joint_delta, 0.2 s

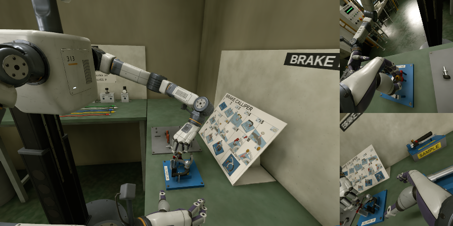R joints -2 40 -4 93 105 -37 5, 538 -263 84, 18 91 -36, 98 -20 0, 96, tips 15 -12 123, 21 106 124, 4 106 125, -13 107 122, -28 104 102. L joints 69 7 -82 53 107 -85 -95, 535 -24 68, 0 1 -100, 73 68 1, 19, tips 15 -30 124, 24 -64 125, 6 -64 125, -10 -40 65, -21 -39 58. Torso joints 791. Base. Camera 520 -575 474, -6 93 -37, 100 8 2

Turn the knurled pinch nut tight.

R500499500498500500498500i500500500r500500500 L478609497678456698799501t500499500i500501500m500500500r500500501l500500501 T501 B500500500
